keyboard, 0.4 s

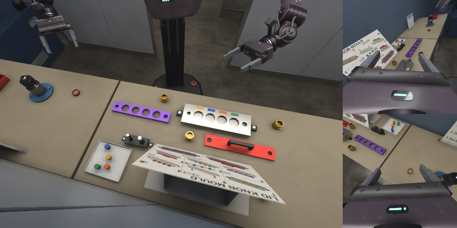R -521 524 634, 23 69 -69, -94 -4 -34, 110. L 221 492 478, -89 22 -40, -30 36 88, 110. Base. Camera 767, -4 88 47, 100 4 0

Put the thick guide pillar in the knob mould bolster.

R> d3 r1 s1 L> d3 f2 s1 B 56 61 -5.5
